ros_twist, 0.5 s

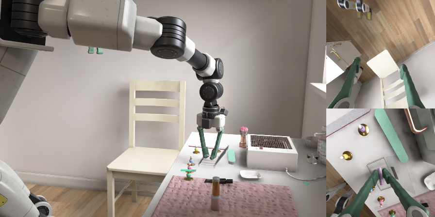R 673 -352 28, 0 0 -100, 43 -90 0, 11. L 506 415 411, 0 0 -100, 0 100 0, 124. Camera -96 -1276 449, 51 84 -19, 85 -52 0

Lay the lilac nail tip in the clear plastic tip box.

right_twist: {linear: {x: 0.001, y: 0.000, z: -0.007}, angular: {x: 0.00, y: 0.00, z: 0.00}}
right_gripper: {position: 0.016}
left_twist: {linear: {x: 0.000, y: 0.000, z: 0.000}, angular: {x: 0.00, y: 0.00, z: 0.00}}
left_gripper: {position: 0.124}
